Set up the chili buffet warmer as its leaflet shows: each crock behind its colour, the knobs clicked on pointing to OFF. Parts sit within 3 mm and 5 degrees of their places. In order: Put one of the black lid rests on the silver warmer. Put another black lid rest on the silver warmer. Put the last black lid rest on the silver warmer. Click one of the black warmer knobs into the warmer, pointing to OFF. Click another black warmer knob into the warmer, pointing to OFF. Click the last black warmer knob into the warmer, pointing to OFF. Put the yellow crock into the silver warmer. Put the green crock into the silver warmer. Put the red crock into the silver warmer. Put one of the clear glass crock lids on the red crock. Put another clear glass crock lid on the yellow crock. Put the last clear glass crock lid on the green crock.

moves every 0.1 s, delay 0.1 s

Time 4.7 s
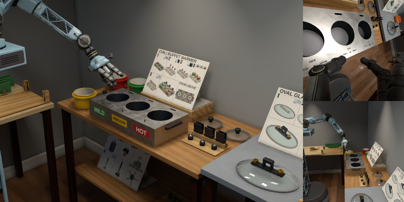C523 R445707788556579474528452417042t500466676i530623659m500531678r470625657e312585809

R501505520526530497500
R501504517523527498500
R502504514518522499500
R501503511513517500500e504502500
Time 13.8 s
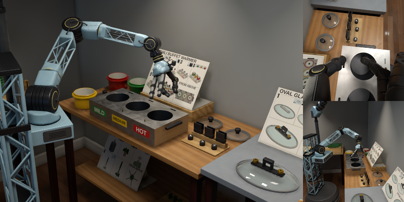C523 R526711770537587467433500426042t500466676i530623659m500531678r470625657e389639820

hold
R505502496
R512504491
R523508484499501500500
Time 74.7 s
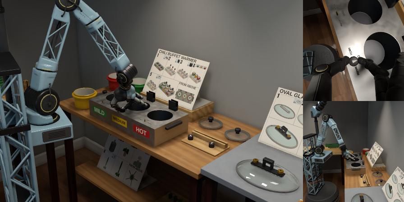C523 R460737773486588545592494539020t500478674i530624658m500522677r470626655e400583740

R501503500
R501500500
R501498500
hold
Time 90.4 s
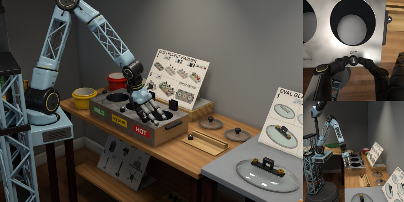C523 R492736742521597510568493427021t500477675i530625657m500521677r470628654e398587757

R500498500
hold
R500498500
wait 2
R500499500t500515494i500501499m500475490r500499501
R500500500t500501500i500501500m500499500r500501500
Rt500499500m500501500
Rr500501499
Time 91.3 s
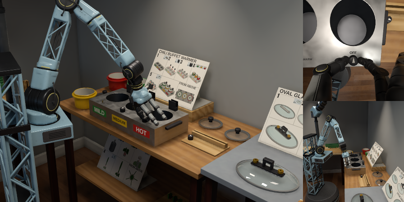C523 R492736742521597510568493427022t500476675i530625657m500522678r470627655e398587757

Rt500500499i500499501
Rt500499500i500501500m500500499
Rt500495500m500504500
Rt500490500m500509500r500498502
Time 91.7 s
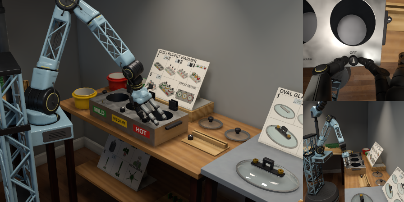C523 R492736742521597510568493427026t500474675i530625657m500524678r470628653e398587757

R500499500i500499501m500509500r500497503
R500492499t500495500m500505500
R503483499t500499501r500498502
R511477500500503500500
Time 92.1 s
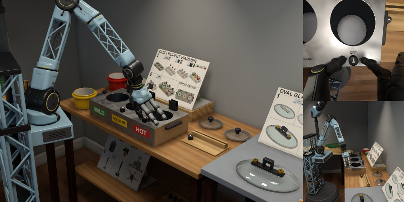C523 R492735742521597510568493427043t500466675i530624658m500532678r470626656e397587757

R523477500500507500500
R539487500500511501500e519516527
R551498499500514501500e536527536
R558506499500516501500e544534537
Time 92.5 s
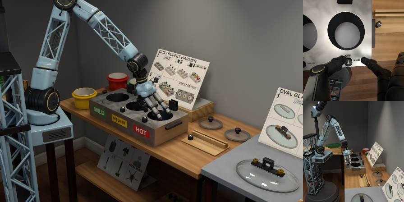C523 R500726742521597508561493421043t500466676i530625657m500532678r470625657e397589761

R558507498501516500500e544535532
R556507498501516499500
R557508498500516499500
R557509499500516499500
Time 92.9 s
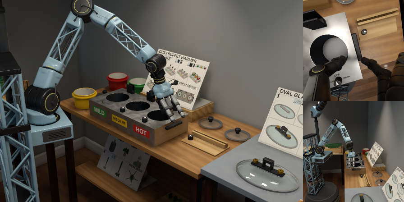C523 R523729741521598504542495410043t500466676i530625657m500532678r470625657e415603775

R556512499501515500500
R550521499501514499500e542541511
R542531498501512499500e538541510
R527538500500508499500
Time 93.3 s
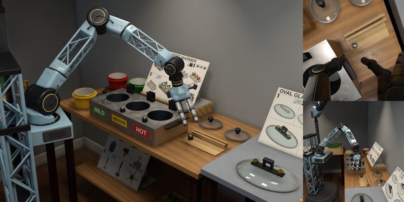C523 R545735741520598500522495403043t500466676i530625657m500532678r470625657e433619781

R514538500
R505530500
R500520500
R499510499
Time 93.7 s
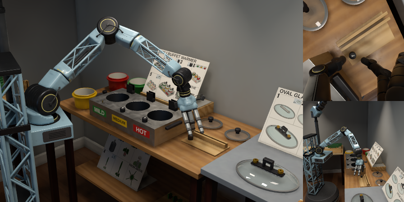C523 R553750741520598498515495401043t500466676i530625657m500532678r470625657e443631783

hold
hold
R500499501
hold
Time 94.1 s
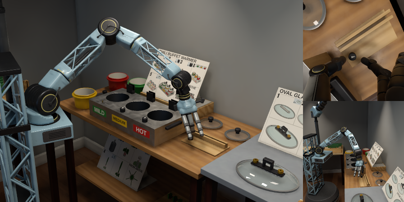C523 R553752740521598498515495401043t500466676i530625657m500532678r470625657e444631783

hold
R501507500t500502500m500499500
R501515500500501500500m500498500r500499500
R501519501t500507498i500498502m500490498r500497502
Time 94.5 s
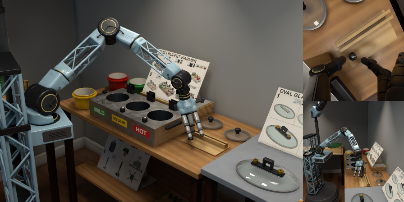C523 R553753741521598498515495401042t500466676i530625657m500532678r470625657e444632783

R500517501t500501500i500500499m500498500r500500499e505509502
R500514500r500502499e504508502
R500511499i500502498e504506501
R500506500i500503497e502502500
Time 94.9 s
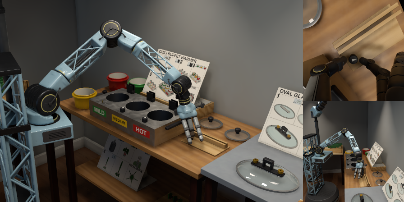C523 R553760741521598498514495401035t500469676i530621660m500528677r470624657e446635783

Rt500499500i500503497e501500500
Ri500505496
Ri500503497
hold
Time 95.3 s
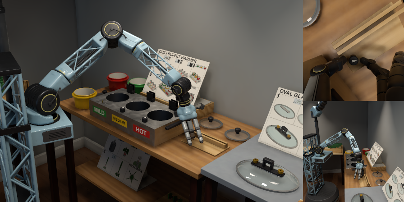C523 R553762741521598498514495401038t500468676i530621660m500529678r470625657e447636783

Rt500504500i500503497m500497500
Rt500505500m500496500
Rt500505500
Rt500505500m500496500
Rt500505500m500496500
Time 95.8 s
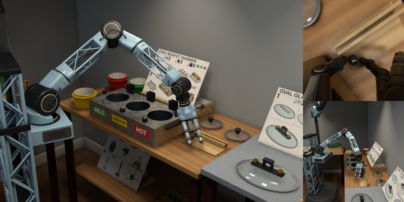C523 R553762741521598498514495401031t500472676i530620661m500526678r470625657e447636783

Rt500505500m500496500
Rt500501500m500500501
Rt500510496i500503498m500483494r500498502
Rt500522491i500499500m500466484r500494505
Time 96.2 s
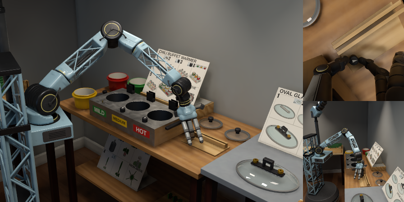C523 R553761741521598498514495401025t500475676i530620661m500524678r470625657e447636783

Rt500530485i500495504m500455474r500492506
Ri500492506m500457476r500492506
Rt500530486i500492506m500456476r500492506
Ri500492506r500492505
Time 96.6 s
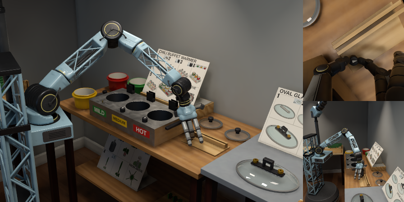C523 R553762741521598498514495401020t500478675i530615665m500521677r470616664e447636783

Ri500492505r500492505
Ri500492505r500492505
Ri500509493r500508495
Ri500517488r500515489
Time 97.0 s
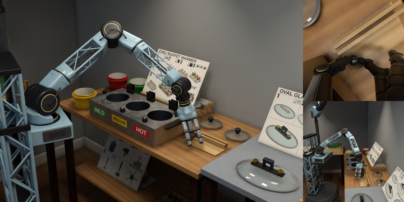C523 R553762741521598498514495401020t500478675i530606671m500521677r470607670e447636783

Ri500517487r500516488
Ri500511491r500511491
hold
hold
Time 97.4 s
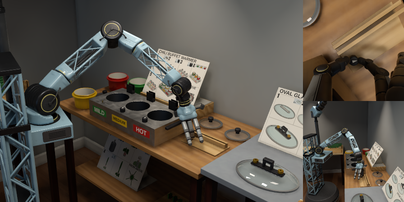C523 R553762741521598498514495401020t500478675i530625657m500521677r470625657e447636783

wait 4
R500492500
R500483500
R500470500e490487499
R498462501501499500500e486483499
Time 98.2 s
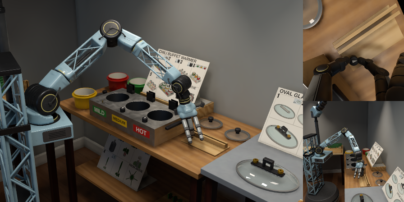C523 R553757741521598498514495401020t500478675i530626656m500521677r470626656e446634783

R494453503500497500500
R487450506500494500500
R475455512500489500500
R465466517500485501500
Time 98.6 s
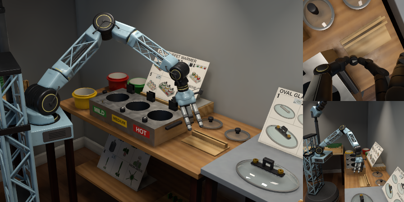C523 R550738743522598500520495402020t500478675i530626656m500521677r470626656e438625782

R459478521500482501500e461466495
R457488522500481501500e463470494
R456495522500480501500e465472491
R456497522500480501500
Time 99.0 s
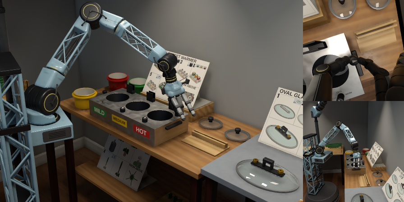C523 R533730751521598505544495410020t500478675i530626656m500521677r470626656e422610779

R456498523500481501500
R457499522500481501500
R457499522500481501500
R457499522500480501500e470479484
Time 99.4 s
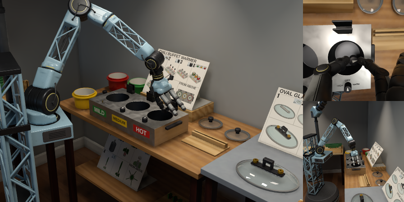C523 R516729760519598511566495425020t500478675i530626656m500521677r470626656e409599773

R456498522500481500500
R456498522500481501500
R457498522500481501500
R458498522500481501500
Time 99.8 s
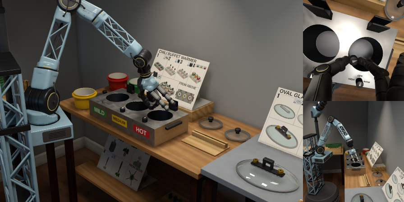C523 R498729769516598515584495446020t500478675i530626656m500521677r470626656e397591765

R457499522500481501500
R457498522500481501500e478487480
R457498522500480501500e479489481
R457498523500480501500
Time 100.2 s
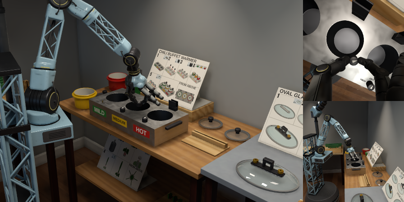C523 R480728778511598518595495471020t500478675i530626656m500521677r470626656e387585756

R457499522500481501500
R457498522500481501500
R457498522500481501500
R457498522500481501500
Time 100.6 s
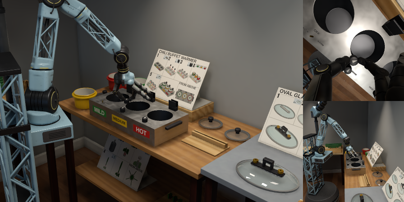C523 R463727788505598520600495498020t500478675i530626656m500521677r470626656e380581747

R457499522500481501500
R457498522500480500500
R457498522501480501500
R458498522501481501500
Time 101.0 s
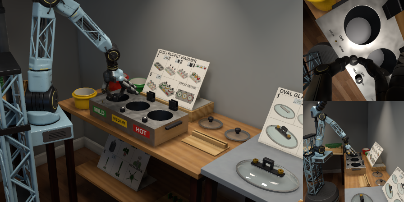C523 R445727797500598521597495525020t500478675i530626656m500521677r470626656e375578739

R463501519500483501500
R468505516500486501500
R479509511500490501500
R488511507e497502514
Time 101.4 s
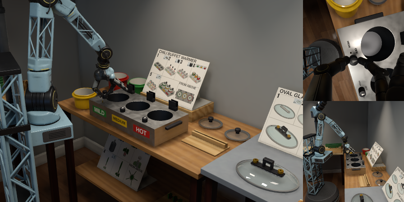C523 R430728804495598520589495546020t500478675i530626656m500521677r470626656e373577736

R496508502500498500500
hold
R501500499501500500500
hold
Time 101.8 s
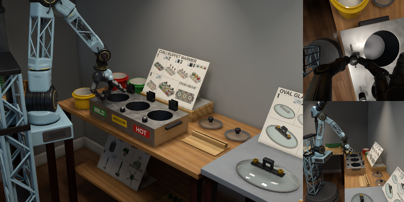C523 R429731805494598520587495549020t500478675i530626656m500521677r470626656e372578740

hold
R499500501500501500500
R498502503500502500500
R497503503499503500500
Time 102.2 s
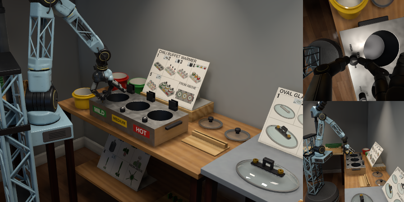C523 R429731806494598520588495548020t500478675i530626656m500521677r470626656e372578740

R498504502
R499504501
R500505500
R500505500
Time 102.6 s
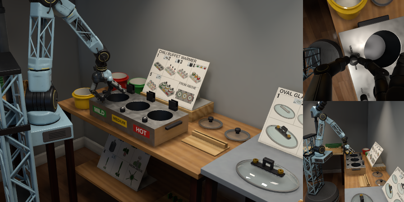C523 R428732806495598520589496546020t500478675i530626656m500521677r470626656e372578742

R500506500
R500506500
R500506500
R500506500
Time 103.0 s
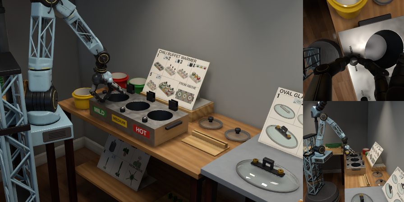C523 R428735807495598519589496546020t500478675i530626656m500521677r470626656e372579745

R500506500
R500500500
hold
hold
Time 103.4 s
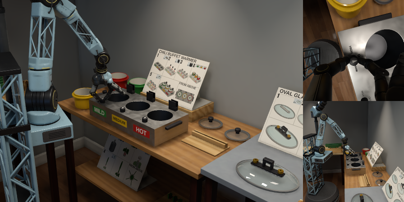C523 R428735806495598520589495546020t500478675i530626656m500521677r470626656e373579746

R500500500
hold
hold
R500503500
R500505500
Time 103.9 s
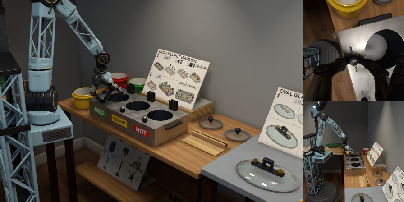C523 R428735806495598520589495546020t500478675i530626656m500521677r470626656e373579745

R500506500
R500507500
R500507500
hold
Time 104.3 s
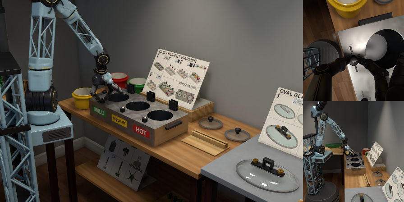C523 R428736806495598520589495546020t500478675i530626656m500522677r470626656e373579746

R500503501
R500501501
R500499501
R500498501
R500498501
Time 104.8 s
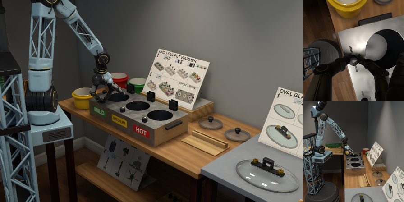C523 R428736806495598520589495546020t500478675i530626656m500521677r470626656e373579746

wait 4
Rt500515494m500476490
R500500501t500500499m500499500
Rt500499500m500501500
hold
Rt500501500
R500500500t500500499m500501500
Rt500496500m500504500
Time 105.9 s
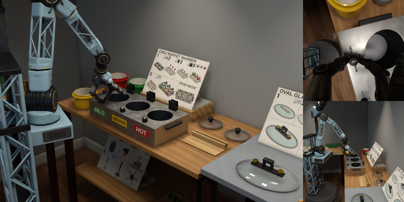C523 R428736807495598520589496546025t500475675i530626656m500524677r470626656e373579746

R500496500
R500488500t500492500i500499501m500507500
R496480505501501500500t500490501m500509501r500499501
R491476512502502501500t500488501m500511501
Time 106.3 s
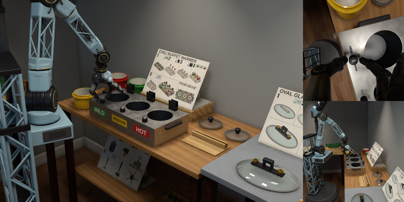C523 R428733807495598520589495546036t500470675i530626656m500529677r470626656e372579744

R484481523503502502500t500488500m500512500
R477491534505503504500t500487500m500512500
R472500542506503504500t500487500m500512500
R470504544507504505500t500487500m500512500
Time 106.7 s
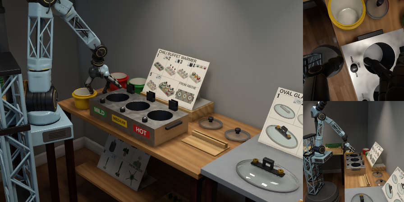C523 R420726817492596525591496542063t500456676i530625656m500543678r470625656e371577738

R469504544507504505500t500487500m500512500e493505520
R470503543508504504500t500487500m500512500e493505520
R469503543508504504500t500488500m500512500
R470503543508504504500t500488500m500511500
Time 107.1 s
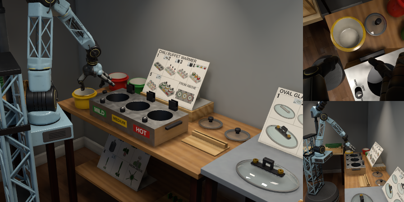C523 R408728836489593534593498537092t500442676i530625656m500557678r470625657e368579746

R473505541507504504500t500488500m500511500
R476508536507503503500t500487500m500511500
R482511525505502502500t500487500m500512500
R490512515504501502500t500488500m500512500
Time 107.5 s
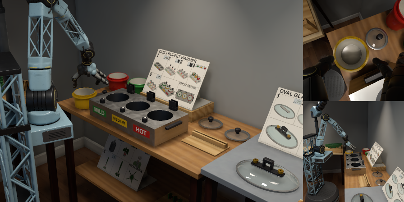C523 R397731851486590542595499533120t500428676i530625656m500571679r470625657e366582754

R496510507t500489500m500512499
Rt500492500m500509499
Rt500493500
hold
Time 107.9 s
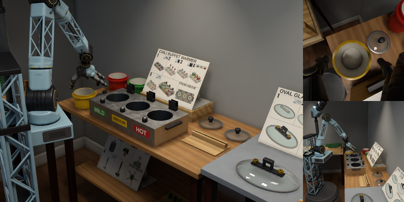C523 R395734854485588544595500532145t500416676i530625656m500584678r470625657e367583759

R500500500500501500500m500501500
hold
hold
R499508500
